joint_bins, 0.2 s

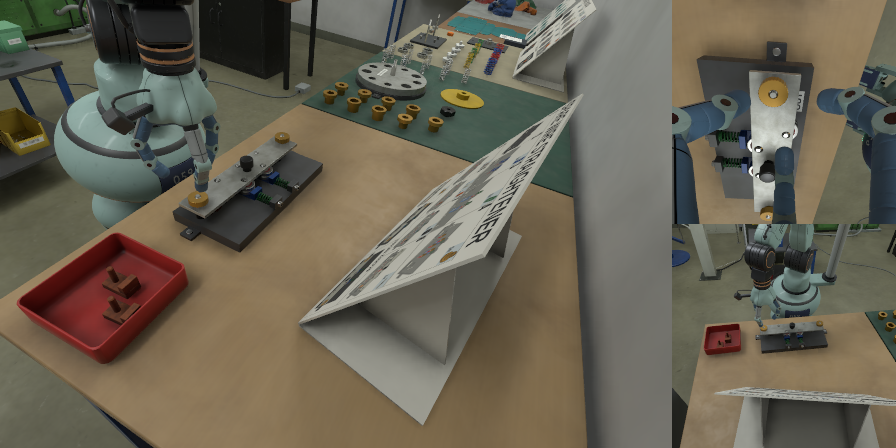R joints 33 0 122 7 50 168, 292 -194 104, 0 -1 -100, -90 43 0, 60, tips 0 -38 146, 33 19 147, -32 19 147. Torso joints 224. Base. Camera 650 -495 423, -26 68 -68, 88 45 12

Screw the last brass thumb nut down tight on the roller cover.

131 105 133 128 146 127 109 128 128 128 128 128 128 128 128 128 128 128 128 128
